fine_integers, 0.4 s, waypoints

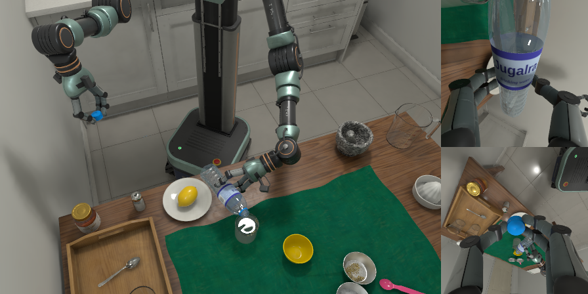R 671 -16 1091, 6 23 -97, -100 -1 -7, 20, tips 0 -18 145, 12 20 145, -12 19 146. L 615 362 869, 62 -65 -44, 31 -31 90, 49, tips 0 33 145, 12 -33 146, -12 -33 146. Camera 1119 576 1800, -55 -25 -79, -42 91 1
67098,-1573,109134,-20934,20498,1726,2049,0,-1844,14517,1151,1969,14544,-1151,1861,14585,61550,36218,86909,19029,7741,4681,4917,0,3345,14489,1151,-3255,14627,-1152,-3310,14634

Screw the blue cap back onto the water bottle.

67071,-1577,109150,-20922,20487,1741,569,0,1049,13026,1152,-457,13492,-1151,-591,13492,61524,36219,86967,19030,7747,4674,3424,0,895,13718,1151,-1346,14162,-1151,-1302,14136
